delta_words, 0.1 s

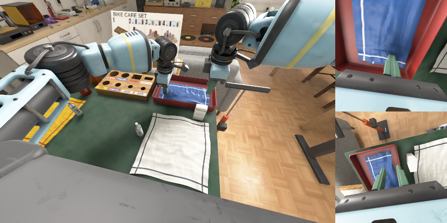R 166 291 347, 3 99 10, -21 10 -97, 29. L -11 391 434, -1 100 0, -23 0 -97, 0. Base. Head 12 52. Camera 416, 0 79 61, 100 0 0

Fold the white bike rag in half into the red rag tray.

R up 1 near 1 L up 16 near 1 tipaway 0 open 1
